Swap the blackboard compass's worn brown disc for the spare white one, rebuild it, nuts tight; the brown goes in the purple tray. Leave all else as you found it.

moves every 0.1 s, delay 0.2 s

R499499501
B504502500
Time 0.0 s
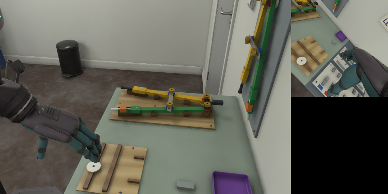C532 R460598350500600500599500513096t515488623i521606624m504606625r487607622l472604602e431462365

B513508500
R500500501 B526516500
B538522500
B546527500
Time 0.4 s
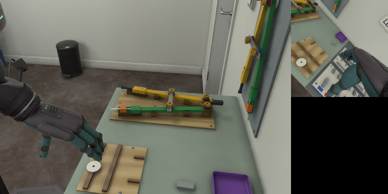C532 R464598353500600500599500512096t515488623i521606624m504606625r487607622l472604602e436462369

B549530501
B549530501
B546527500
B538522500
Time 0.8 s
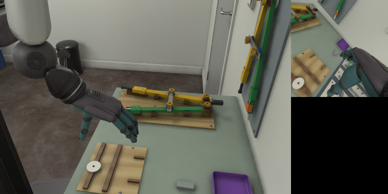C532 R482598367500600500599500513096t515488623i521606624m504606625r487607622l472604602e450462380

B528516500
B516509500
hold
hold
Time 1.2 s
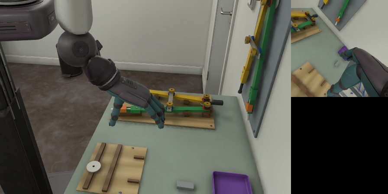C532 R496598379500600500599500513096t515488623i521606624m504606625r487607622l472604602e466462393

hold
hold
hold
hold
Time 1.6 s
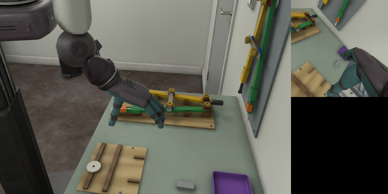C532 R496598378500600500599500513096t515488623i521606624m504606625r487607622l472604602e467462393

hold
hold
hold
Rr500499500
Ri501500500m501500500r500482501l500495503
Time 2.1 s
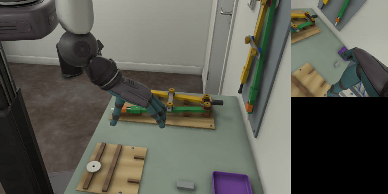C532 R496598378500600500599500513096t515488623i521606624m504606625r487607622l472604602e467462393

Ri502500500r501452490l503467506
Ri502500500m502500500r502438461l507440489
Rr502456449l507443460
Rr501482461l502470455
Rr501498480l500494469
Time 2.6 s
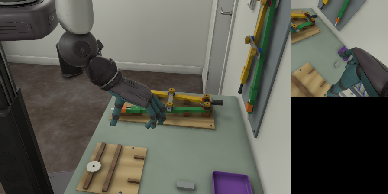C532 R496598378500600500599500513096t515488623i523605624m506606625r489547598l477555602e467462393

Rl501501489
Rr500500495l501500496
R499500501r500500498
R500501503501501501500
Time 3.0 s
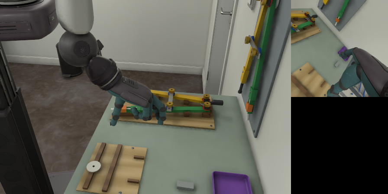C532 R496598378500600500599500513096t515488623i523606624m506606625r490540568l478539562e467462393

R501503506501501502500e507502506
R503505510502502503500e511504510
R504508513503503504500e516506514
R505510517503504505500e519508518
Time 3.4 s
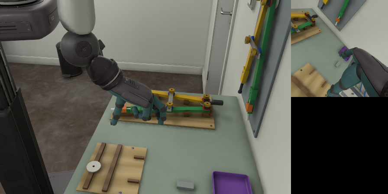C532 R497599380498600501599502512096t515488623i523606624m506606625r490540566l479539560e469462395

R506512520503506506500e522509523
R507513523503507507500e525510529
R506515525503507509500e526512534
R507516527503508509500e528514540
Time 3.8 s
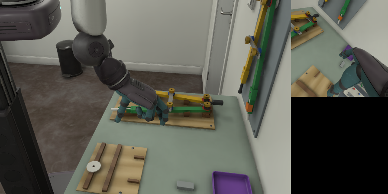C532 R499603385492600505599508507096t515488623i523606624m506606625r490540566l479539560e474464400

R507516529502509509500e527515545
R507516530501509509500e526515550
R508516531500510509500e524517556
R508515531498511508500e521519562
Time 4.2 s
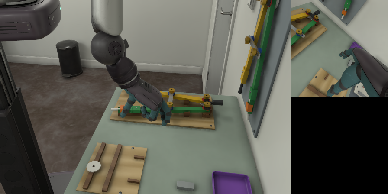C532 R501609396481598510598520496096t515488623i523606624m506606625r490540566l479539560e485470417

R509515532497511508500e518520568
R510513532496511506500e512519569
R511511531495511505500e507521572
R511509530494511503500e501521573
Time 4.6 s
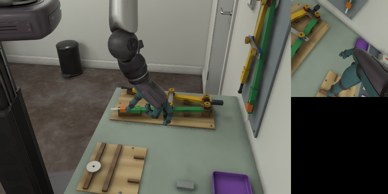C532 R504614407473596510594529483096t515488623i523606624m506606625r490540566l479539560e491477439

R513507530493511500500e495522574
R514505530493511498500e488522574
R515503530493510497500e483522570
R515500530493509495500e477521569
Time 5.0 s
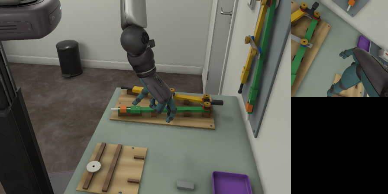C532 R507617416472596507591529470096t515488623i523606624m506606625r490540566l479539560e491482457

R516498531494509494500e473520564
R516496531495508492500e470520559
R516495530496507491500e468519554
R515494529496506491500e467518548
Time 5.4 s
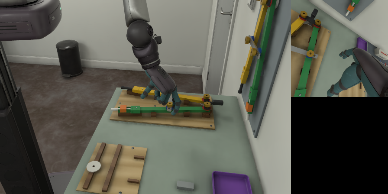C532 R514617428479598503588520457096t515488623i523606624m506606625r490540566l479539560e480491486

R514493528497505491500e467517542
R513493527498504491500e468513537
R511493524499503491500e472513529
R509493522500503492500e474511525
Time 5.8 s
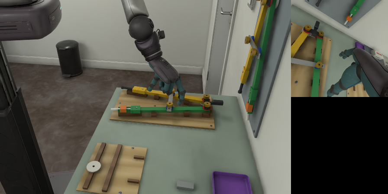C532 R519615437489599500587510451096t515488623i523606624m506606625r490540566l479539560e472495498

R507494518500502494500e478509520
R505495514500502495500
R503496509500501496500
R501498505
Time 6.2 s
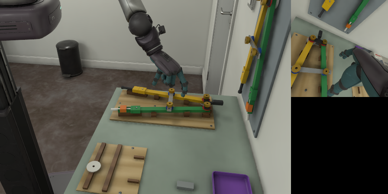C532 R522613445498600500585502448096t515488623i523606624m506606625r490540566l479539560e461500508

hold
hold
hold
hold
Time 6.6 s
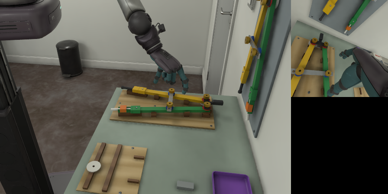C532 R523613447500600500585500448096t515488623i523606624m506606625r490540566l479539560e459501510

hold
R498499498
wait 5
R499498499e500499499
Re500499498
hold
Re500498497
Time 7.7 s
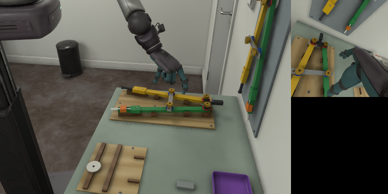C532 R523612447500600500585500448096t515488623i523606624m506606625r490540566l479539560e459501510

Re500497497
Re499497496
Re499496495
Re499495493
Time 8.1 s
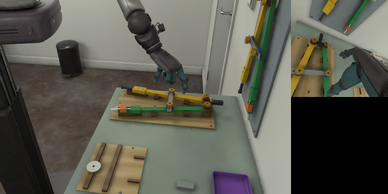C532 R523612447500600500585500448096t515488623i523606624m506606625r490540566l479539560e459500509

Re498494492
Re498494491
Re497494490
Re497493488
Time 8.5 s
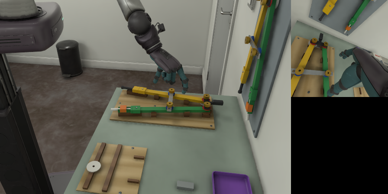C532 R523612447500600500585500448096t515488623i523606624m506606625r490540566l479539560e458499507

Re496493487
Re495492485
Re495492483
Re494491481
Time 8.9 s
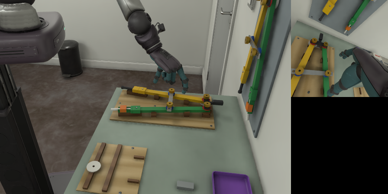C532 R523612447500600500585500448096t515488623i523606624m506606625r490540566l479539560e457496502

Re494491479
Re493491478
Re493491476
Re492492474
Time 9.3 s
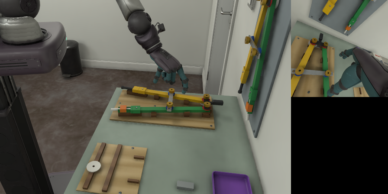C532 R523612447500600500585500448096t515488623i523606624m506606625r490540566l479539560e454493496

Re491492471
Re490493468
Re490494465
Re489495464
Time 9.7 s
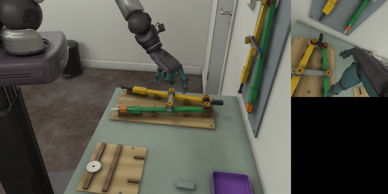C532 R523612447500600500585500448096t515488623i523606624m506606625r490540566l479539560e452491489

Re489497464
Re489500467
Re490502472
Re491503478
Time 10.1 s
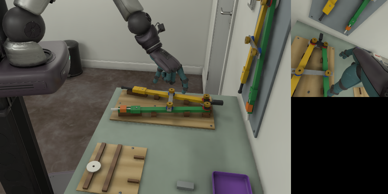C532 R523612447500600500585500448096t515488623i523606624m506606625r490540566l479539560e449489477

R500500499e493503483
Re495504487
R499501499
Re497503494
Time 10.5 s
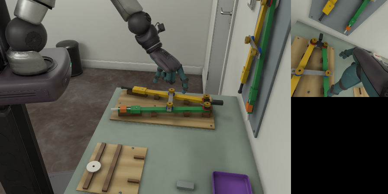C532 R523612447500600500585500448096t515488623i523606624m506606625r490540566l479539560e445490469

hold
R499500499
hold
hold
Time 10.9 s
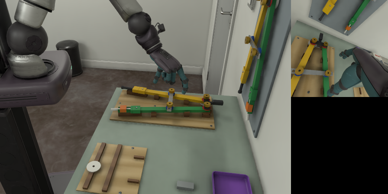C532 R523612447500600500585500448096t515488623i523606624m506606625r490540566l479539560e444491466

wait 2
R499499499e498501496
Re496502493
Re494503490
Re493505488
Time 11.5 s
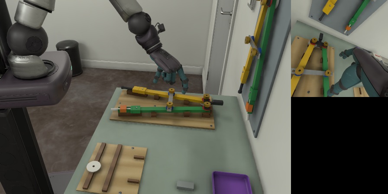C532 R523612447500600500585500448096t515488623i523606624m506606625r490540566l479539560e444491466

Re491506486
Re490508485
Re488509484
Re487511484
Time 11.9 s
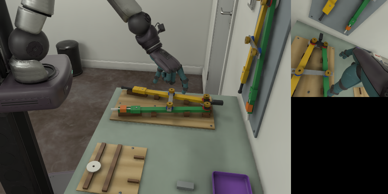C532 R523612447500600500585500448096t515488623i523606624m506606625r490540566l479539560e442492462

Re485513484
Re484515484
R500499499e483517484
Re483519484
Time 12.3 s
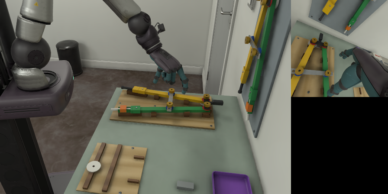C532 R523612447500600500585500448096t515488623i523606624m506606625r490540566l479539560e437496457

Re482520485
Re482521486
Re483522488
Re483522489
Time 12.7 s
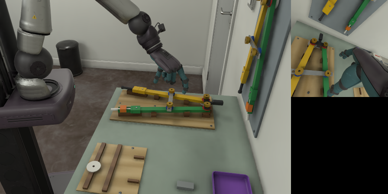C532 R523612447500600500585500448096t515488623i523606624m506606625r490540566l479539560e430504450

Re484522489
Re485523490
Re486523491
Re486523492
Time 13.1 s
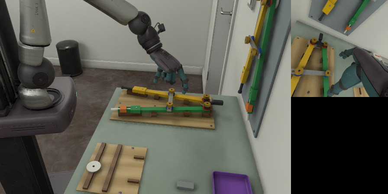C532 R523612447500600500585500448096t515488623i523606624m506606625r490540566l479539560e426510447

Re487524492
Re488525492
Re488525493
Re489525494
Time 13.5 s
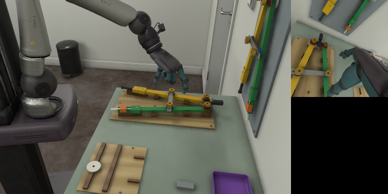C532 R523612447500600500585500448096t515488623i523606624m506606625r490540566l479539560e421518444

Re491522495
R499500499e493519496
Re494516497
Re495514497
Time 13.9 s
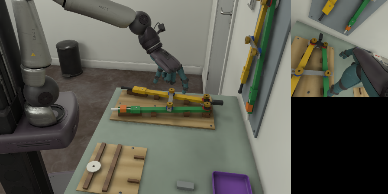C532 R523612447500600500585500448096t515488623i523606624m506606625r490540566l479539560e417528441

Re496512498
hold
Re498507499
hold
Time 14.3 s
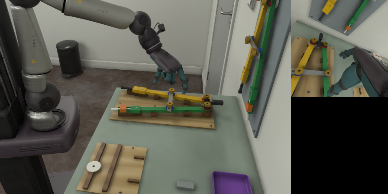C532 R523612446500600500585500448096t515488623i523606624m506606625r490540566l479539560e416532440

hold
hold
hold
R499502500500489500500t500510501i500486501m500489500
R499503500500477500500t500512501i500485501m500488500
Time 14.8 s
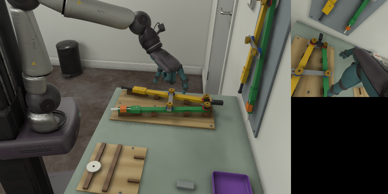C532 R523612447500600500585500448096t515488623i523606624m506606625r490540566l479539560e415533440

R499504499500467500500t500513501i501487500m500488500
R499504498500463500500t500512500i501489500m500488500
R500504499500462500500t500513500i500488500m500488500
R500503499500462499500t500512500i500488500m500488500
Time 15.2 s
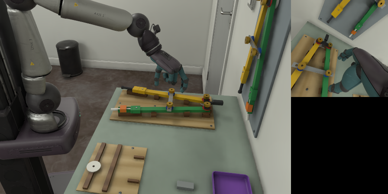C532 R523613447499600500596501472076t515501624i524590625m506593625r490540566l479539560e412533438

R500503499500462499500t500511500i500489500m500488500
R500503498500462499500t500510500i500495500m500489500
R501503499500461499500t500503500i500496500m500495500
R501503500501459499500t500502500m500496500
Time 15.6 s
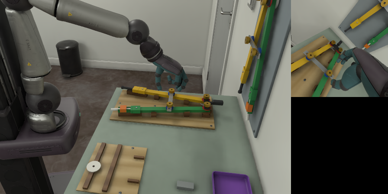C532 R523615447499600500599501511049t515514624i524576625m506580625r490540566l479539560e413533438

R501503500501457499500t500499500i500499500m500499500
R501504500501456499500t501512498i499494499m500494498r500500498l500501498
R500504500501455499500t500501500i500499500m500499500r500501500l500500499
R500504500501455500500t501512498i499494499m500494499r500500499l500500499
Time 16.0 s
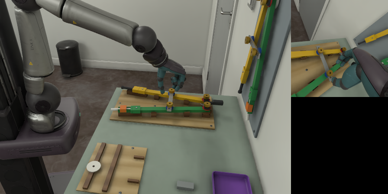C532 R523616446499600499584501555040t515518624i524573625m506573625r490540566l479539560e420533440

R500505499501456500500t499497501i500503501m500502501r500500501l500500501
R500505499500456500500i500503500
R499507499500458500500
R499510500500465500500
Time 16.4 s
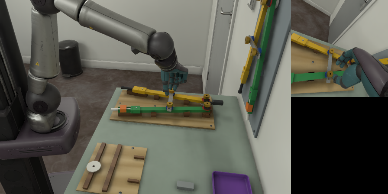C532 R523617447500600500544500590027t516527623i523569625m506568625r490540565l478539559e434536440

R499513499501475500500
R499510500501486500500
R499505499
R499501500500498500500
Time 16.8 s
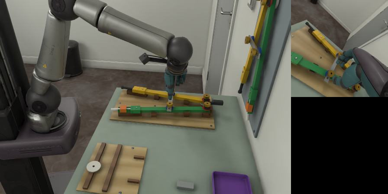C532 R523621447500600500500500600036t515522625i523573625m506572625r490540566l478539560e447541439

hold
hold
hold
R499500499
R500506498
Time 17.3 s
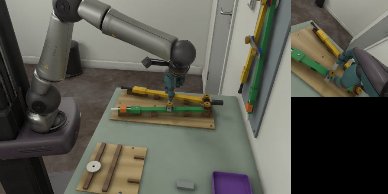C532 R523622447500600500497500600036t515522625i523573625m506572625r490540566l478539560e448541439

R500512497
R500517497
R500518498t500506500i500496500m500495500
R499518498
R499515499t500506500i500496500m500495500
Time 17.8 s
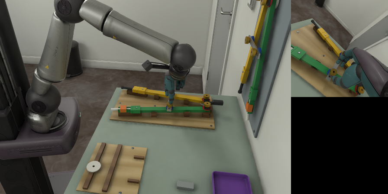C532 R524626446500600500497500600035t515522625i523573625m506572625r490540566l478539560e450542438

R499510499t500505500i500496500m500495500
Rt500505500i500496500m500495500
Rt500505500i500496500m500495500
Rt500500499i500496501m500495500
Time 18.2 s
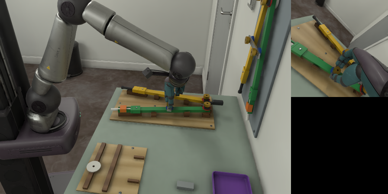C532 R524631446500600500497500600022t515529625i523567625m506565625r490540566l478539560e451543438

Ri500496500m500500499
Ri500495500m500500499
Rt500502499i500498499m500498499
Rt501510498i500496499m500494499r500500499l501500499
